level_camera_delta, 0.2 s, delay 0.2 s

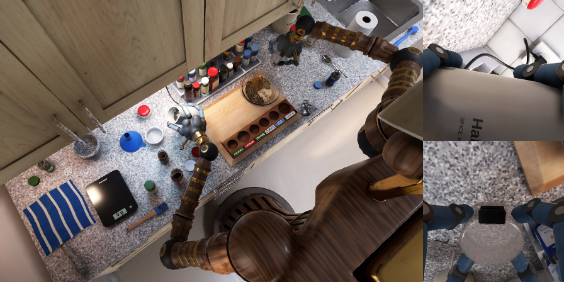R 401 1230 912, -11 98 15, -81 -18 56, 75, tips 0 -48 178, 45 0 178, 0 46 178, -49 0 178. L -101 1212 586, -45 32 83, -89 -4 -46, 72, tips 0 48 175, 67 2 177, -5 -44 176, -25 -1 175. Base. Camera 1333, 3 94 34, 100 -3 0

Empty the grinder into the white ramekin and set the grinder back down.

R501555531490506489485t500532486i457498477m498456477r545498478 L466501496507496481485t498482494i473484495m512539480r530511483 B500500500
